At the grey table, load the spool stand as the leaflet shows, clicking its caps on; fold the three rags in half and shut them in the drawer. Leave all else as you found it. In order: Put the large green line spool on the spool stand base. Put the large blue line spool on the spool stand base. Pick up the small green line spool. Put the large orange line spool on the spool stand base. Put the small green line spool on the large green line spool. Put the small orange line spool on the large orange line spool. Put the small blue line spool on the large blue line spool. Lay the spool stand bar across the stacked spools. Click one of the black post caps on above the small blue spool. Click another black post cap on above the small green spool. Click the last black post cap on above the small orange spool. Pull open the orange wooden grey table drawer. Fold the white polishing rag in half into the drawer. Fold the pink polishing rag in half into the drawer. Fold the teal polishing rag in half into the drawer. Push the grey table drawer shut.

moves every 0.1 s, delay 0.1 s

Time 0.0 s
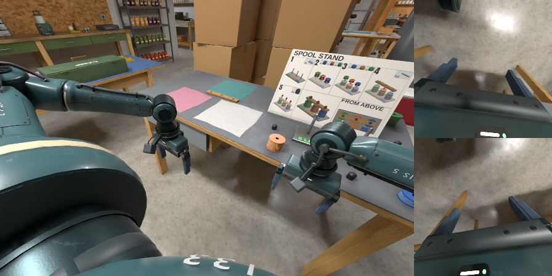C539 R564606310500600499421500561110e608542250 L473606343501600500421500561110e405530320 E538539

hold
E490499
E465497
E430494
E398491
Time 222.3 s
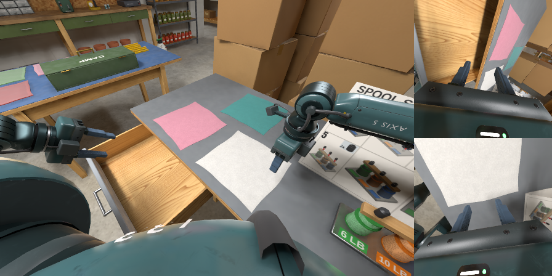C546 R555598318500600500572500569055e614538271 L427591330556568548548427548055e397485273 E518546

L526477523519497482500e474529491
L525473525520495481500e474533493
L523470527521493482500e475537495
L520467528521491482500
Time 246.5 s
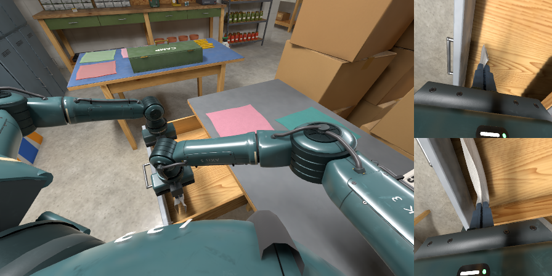C546 R478628306501600500592499539002e549552292 L459628350500600499592500539002e400548311 E518546

R508511503 L507510503
R511509504 L511509504
R512507505 L512508505
R512506505 L513507505e513501509
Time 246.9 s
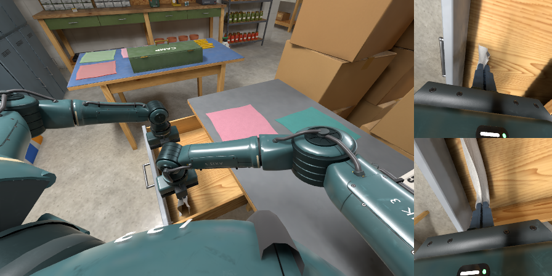C546 R481632307501600500592499539002e551554292 L462632352500600499592500539002e403550313 E518546

R513507505 L512507505
R513509504 L513508505
R512510504 L512510504
R512511504 L512510505
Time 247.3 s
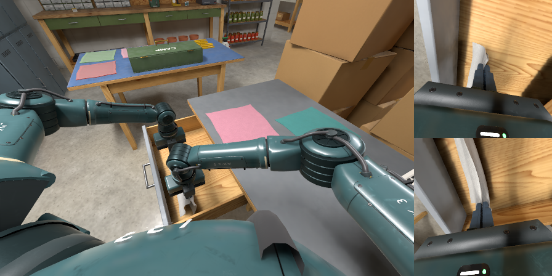C546 R487636310500600500592499539002e556556292 L468636354500600499592500539002e410552317 E518546

R512511505 L512510505
R512511505 L512511505
R511511505 L511512504
R511511504 L511512504
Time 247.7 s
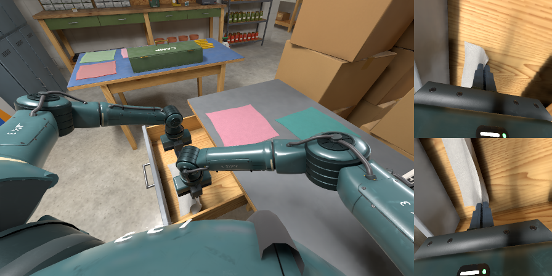C546 R492640311500600500592500539002e559558292 L473640356500600499592500539002e415555320 E518546

R511511504 L511511504
R511512504 L511511504
R510512504 L510511503
R510511504 L509511504
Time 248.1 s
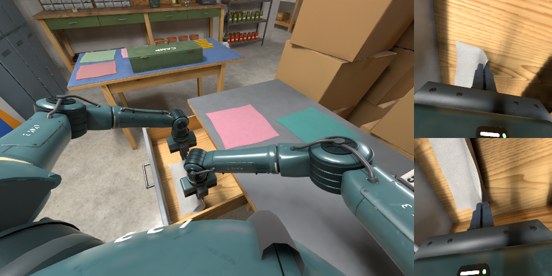C546 R496645313500600500592500539002e561560291 L477645358500600499592500539002e420558321 E518546

R509511503 L509511504
R509511503 L509511503
R508511503 L508511503
R508509503 L508509503
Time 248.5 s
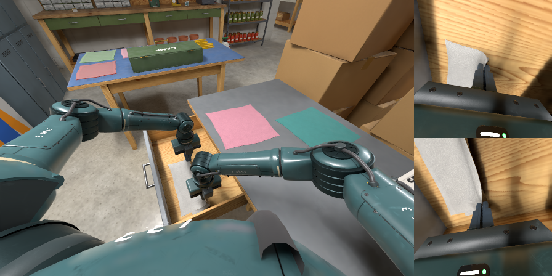C546 R500650315500600500592500539002e563562290 L481650359500600499592500539002e425561322 E518546

R508509503 L508508503
R508508503 L509507503
R508507503 L507507503
L505504502
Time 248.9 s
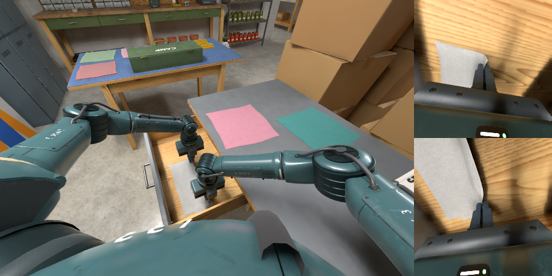C546 R503653316500600500592500539002e564564290 L484653360500600499592500539002e429563322 E518546

hold
hold
hold
hold
R502500501501500498500 L501500501501500498500
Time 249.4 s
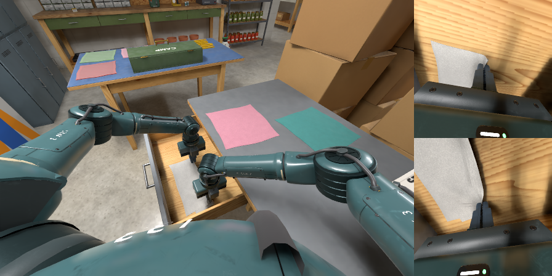C546 R504654316500600500592500539002e565564289 L485654361500600499592500539002e430564323 E518546

R504500501502500496500 L503500502502500496500
R505500502502500494500 L505500502503500494500
R506500503503500493500 L506500503503500493500
R508500503504500491500 L507500503503500491500
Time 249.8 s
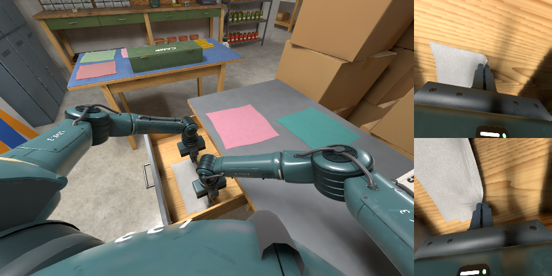C546 R505654317506600502592493539002e564563290 L487654361506600502592493539002e429564322 E518546

R509499503504500490500 L508499504504500490500
R508499504504500490500 L509499504505500490500
R509499504504500490500e491505499 L509499504504500490500
R508500503504500491500e494509497 L508500503504500491500
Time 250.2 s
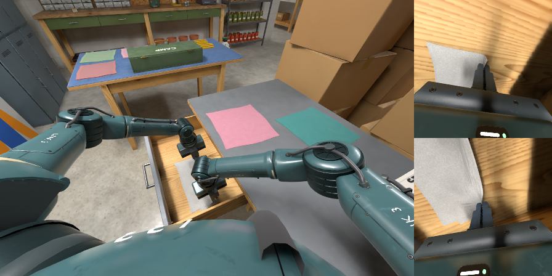C546 R509653318519598509590479538002e560562291 L490653363520598508590479538002e425565320 E518546

R507500503503501491500e493507497 L507500503504500491500
R506500502503500493500e494506498 L506499503503500493500
R504500502502500495500e497505498 L504500502502500495500
R503500501501500497500e499505498
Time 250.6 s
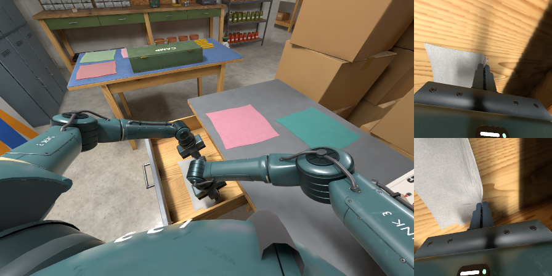C546 R512653319530594513587467537002e557565289 L493653364530595512587467537002e422566319 E518546

Re499502499
hold
hold
R499500500500500500511 L500500501500500500511
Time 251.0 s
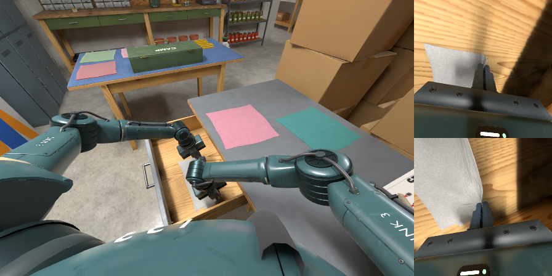C546 R512653320532594513586465537002e557566289 L493653364531594513587466537002e421567318 E518546

hold
R500500500
hold
R500500500500500500511 L500500500500500500511
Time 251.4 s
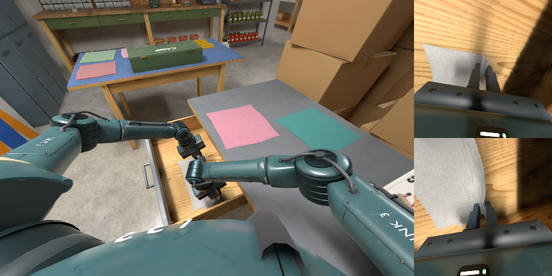C546 R512653320532594513586465537013e556566289 L493653364531594513587466537013e421567318 E518546

R501499500 L501499500
R501499500500500500505 L501499500500500500505
R501498500 L502498500
R501497501 L501496500
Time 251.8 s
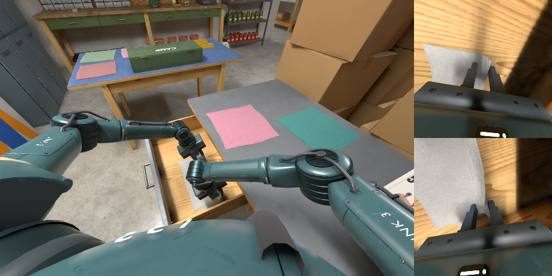C546 R512653320532594513586465537027e557565289 L493653364531594513587466537027e421567319 E518546

R501494501 L501493500
R500491500 L500491500
R499486499500500502500 L499487499499500501500e498490503
R498482499499500503503 L497483499498500503503
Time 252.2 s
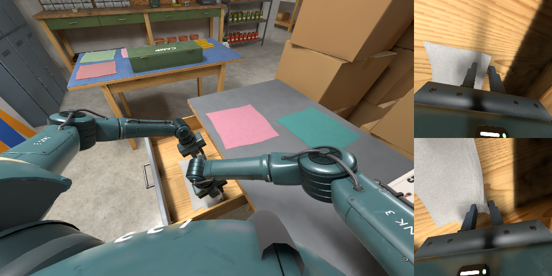C546 R512649320531594513587466537027e559563290 L493649364531594512587467537027e421564319 E518546

R496478499498500505500 L495478499498500505500
R492475497497500507503 L492475496497500507503
R489472496496500509500 L489472496496500509500
R488471495495500511503 L488471495495500511503
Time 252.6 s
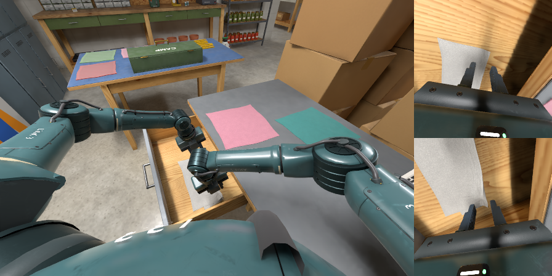C546 R510641319524597510589474538033e562559291 L491641363524597510589474538033e420560320 E518546

R488471495495500512500 L488471495495500512500
R489472496495500512504 L488472495495500512504
R490477497495500511500 L491477496495500511500
R492483498496500509500 L493482497496500510500
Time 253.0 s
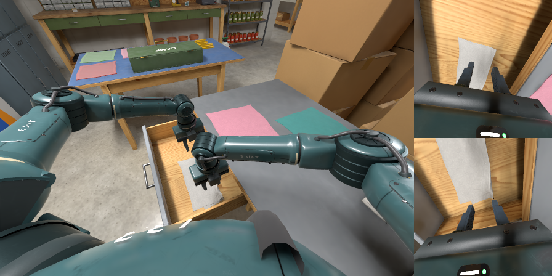C546 R505629317507600503592492539040e569555292 L486629361508600503592492539040e420553322 E518546

R496490498497500506500 L496490499
L498496500499500503500
hold
hold
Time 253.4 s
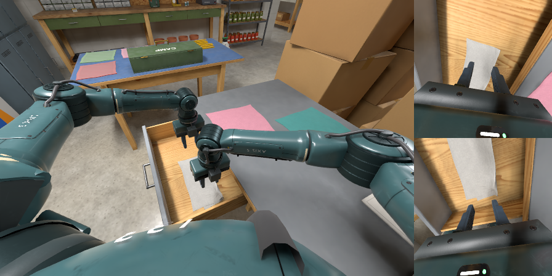C546 R504625316500600500592500539040e573554291 L485625361500600500592500539040e423550324 E518546

hold
hold
R499501500
hold
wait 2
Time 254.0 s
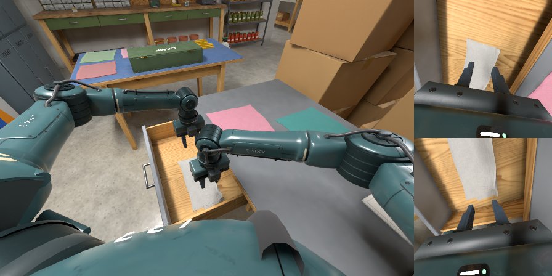C546 R503625316500600500592500539040e573554291 L485625361500600500592500539040e423550324 E518546

R500506501502500496492 L501506497501500496492
R500513501503500493482 L503513494503500493483
R499517502504500490500 L503518492504500490500e485506493
R500519502505500489482 L504518492505500489483
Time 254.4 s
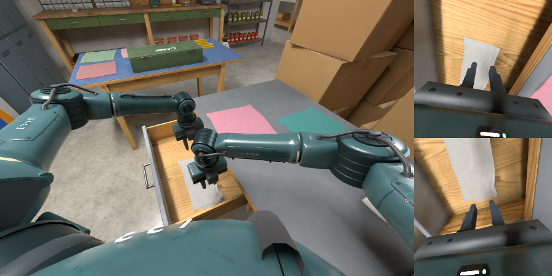C546 R503629317507600502592493539024e570555291 L486629359506600502592494539024e420552323 E518546

R501521502505500488500 L504520493505500488500
R501522502505500488487 L504522493505500488486
R501522502505500488500 L504523496505500488500
R501522502505500489500 L503523498505500488500
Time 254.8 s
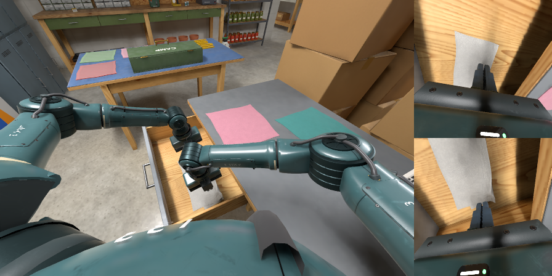C546 R504638318525596510589472538000e557558291 L487638356525596510589473538000e412557318 E518546

R501522501504500493500 L502523499504500492500
R501522501502500497500e491517494 L500523500
R501522500e497521493 L501522500
R500521500e497519493 L500521500
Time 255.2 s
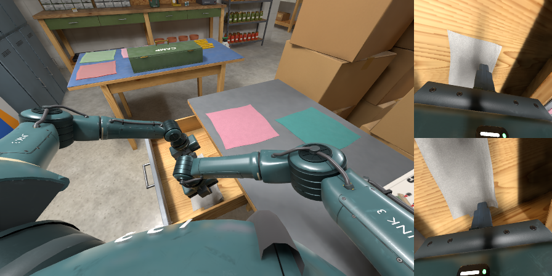C546 R504647318532594514586465536000e552563290 L488646356532594513587466537000e411561316 E518546

R500518500 L500519500
R500515500 L500516500
R500509500 L500510500
hold
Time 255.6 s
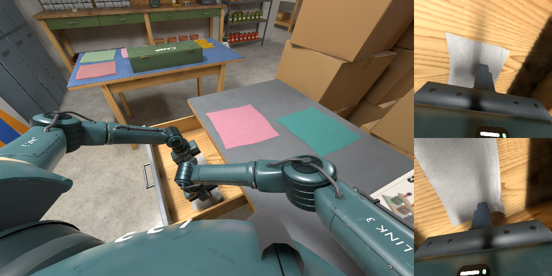C546 R504654318532594514586465537000e550569287 L488654356531594513587466537000e414565316 E518546

R500500500
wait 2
R500502500 L500501500
R500503500e500506497 L500503500
R500504500e501509496 L500504500
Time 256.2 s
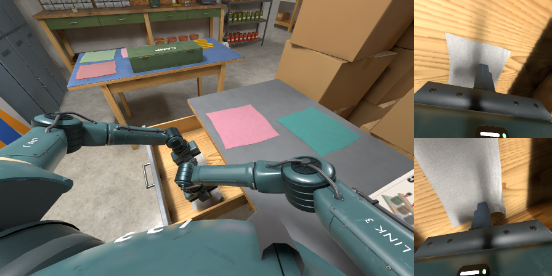C546 R504654318532594514586465536000e550569287 L488654356531594513587466537000e414565316 E518546

R500503500e501509496 L500504500
R500504500 L500504500
R500504500 L500503500
R500504500
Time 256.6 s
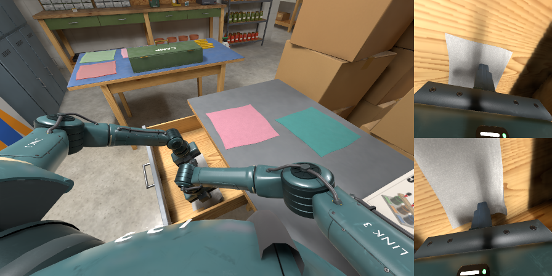C546 R504655318532594514586465536000e550572286 L488656356531594513587466537000e415566316 E518546

L500503500
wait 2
R501503500 L501502500
R503503501 L502502501
R505503502 L504502502
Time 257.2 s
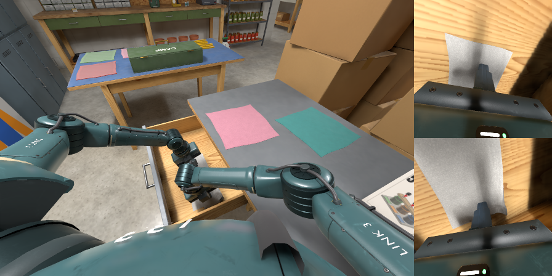C546 R504655318532594514586465537000e551572286 L488656356531594514587466536000e415566316 E518546

R507503503 L505501502
R507503503 L506502502
R507503503 L507502502
R508503503 L506501502
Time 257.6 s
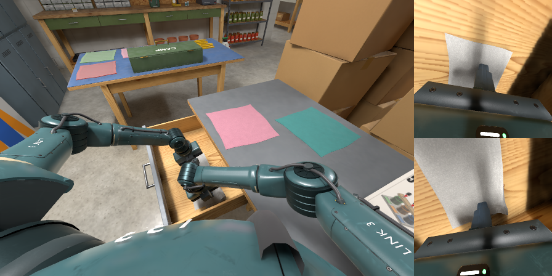C546 R506655319531594514587466537000e552572286 L490656357531594514587466536000e416566317 E518546

R508503503 L505502502
L503502502
hold
hold
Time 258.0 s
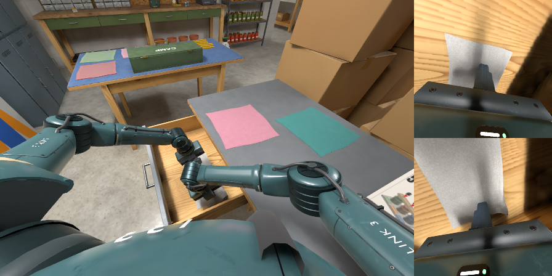C546 R508655320531594514587466536000e554572287 L492656358531594514587466537000e418567317 E518546

hold
R499503500 L498502500
R496503500 L495502500
R492503501 L491502500
R489503500 L488502500
R486503500 L486502500
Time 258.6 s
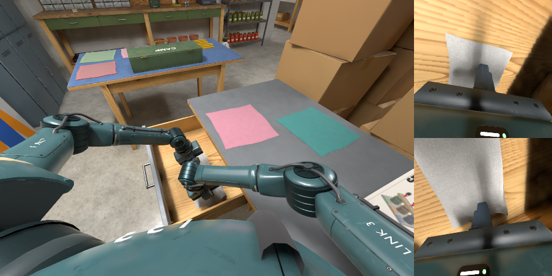C546 R506655320532594514586465536000e552572286 L490656358532594514587466536000e417566317 E518546

R485503499 L485502500
R486503499 L484502500
R488503499 L484502500
R492503500 L487502500
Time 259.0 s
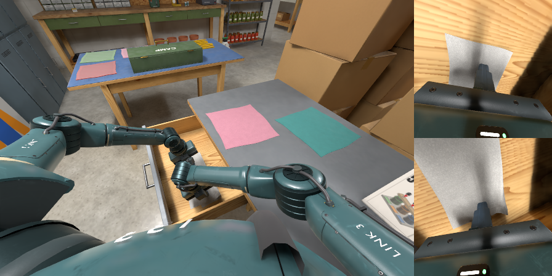C546 R501655320532594514586465536000e546572285 L484656358532594514586466536000e413566315 E518546

L489502500
hold
hold
hold
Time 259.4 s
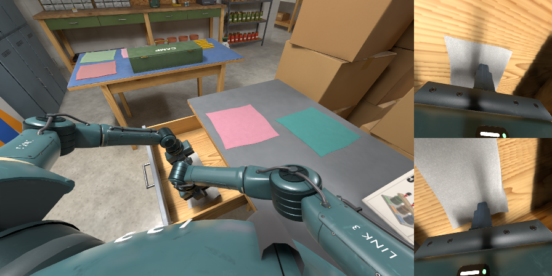C546 R499655320532594514586465536000e544573285 L481656358532594514586465536000e411565314 E518546

R499493499500502501500
R499484499500505502500
R500480500501507502500
R500482500501509502510
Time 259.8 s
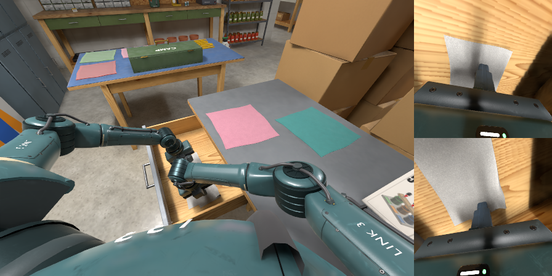C546 R499651320531594513588466532000e546571286 L481655358532594514586465536000e411565314 E518546

R499486500501510502507
R498488499501512503506
R496489498501513503500
R495489498501514503500
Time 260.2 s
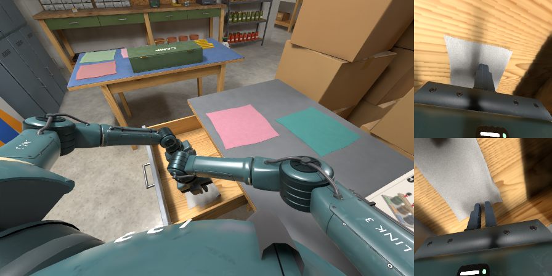C546 R498644319529595509594470515010e549568287 L481655358532594514586466536000e411565314 E518546

R493490498501514504500
R493490497501514504506
R493491497501515504500
R492492497502515503504
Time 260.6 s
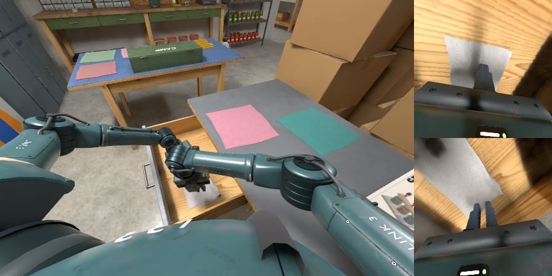C546 R496641318526596505597474498012e549568288 L481656358532594514586466536000e411565314 E518546

R491493497502516503500
R489494496501516504503
R490495497501516504500
R491496497501516504503
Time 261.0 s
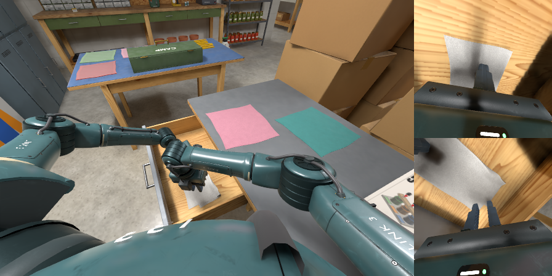C546 R492638317522598502595479475019e548568288 L481656358532594514586465536000e411565314 E518546

R492498497502517504500
R493499497502517504503
R493500498502516504500
R493501498501516504504
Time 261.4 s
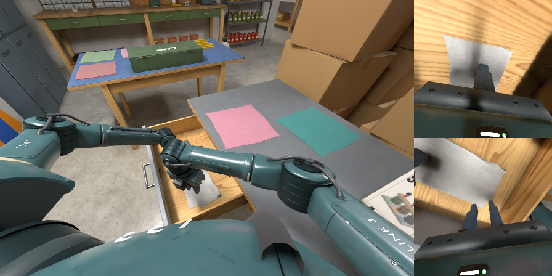C546 R489637316517599500587485453025e548569287 L481656358532594514586465536000e411565314 E518546

R494502498501516504500
R495502498501516504500
R495502498502515504500
R495503498502514504505
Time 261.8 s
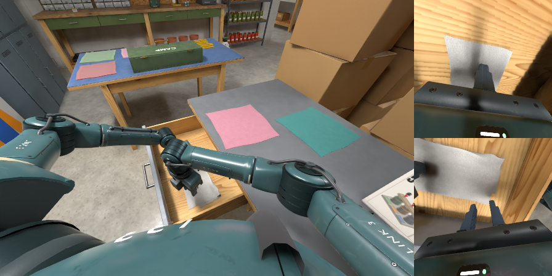C546 R486637315510599499573492432029e549572286 L481656358532594514586465536000e411565314 E518546

R496503498501514503500
R496504498501514503500
R496504499501513503500
R497505499501512503505
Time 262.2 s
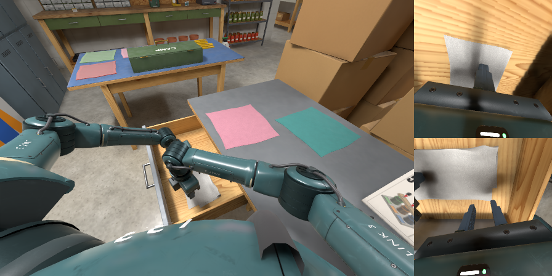C546 R485639314506600499560496420034e550574285 L481656358532594514586465536000e411565314 E518546

R497505499501512503500
R497506498501512503500
R497505499501511503500
R498505499501509502500
